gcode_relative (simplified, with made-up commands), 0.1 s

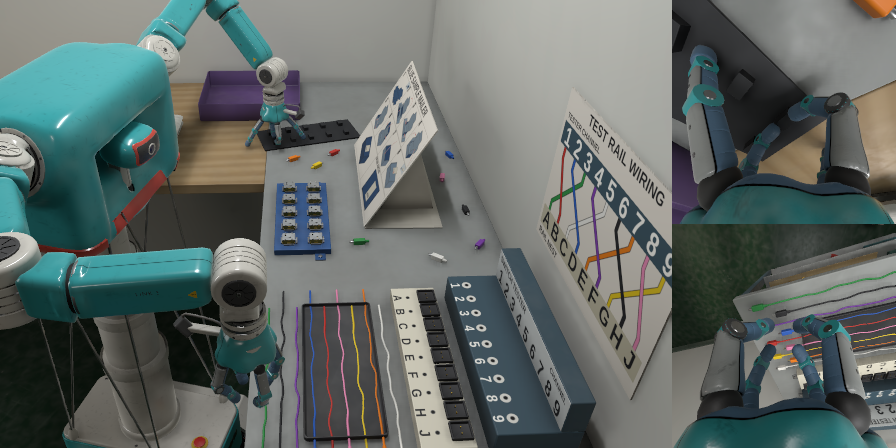R 522 -452 167, -1 1 -100, 68 73 0, 33, tips 0 -23 123, 22 0 123, 0 23 123, -23 0 123. L 236 559 12, 1 0 -100, 50 -87 0, 18, tips 0 15 110, 83 0 118, 0 -16 110, -84 0 118. Base. Camera 761 -992 870, -17 80 -58, 97 22 2

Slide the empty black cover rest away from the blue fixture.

T1 G91 G1 X0.0 Y0.0 Z0.0 A0.0 B0.0 C0.0 S32.8
T2 G91 G1 X10.6 Y7.0 Z0.0 A0.0 B0.0 C0.0 S3.1
T2 M100 (ring) 1.7 0.0 0.9
